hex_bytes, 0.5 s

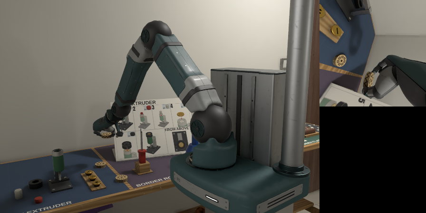R -255 381 1316, 8 68 73, -99 0 11, 28, tips 15 17 124, 15 74 125, 6 45 63. Base. Camera 1328, 0 19 98, 100 2 0

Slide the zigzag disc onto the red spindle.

6EE3774C48B47FE8AEDE5800800800800800800800800800800800800
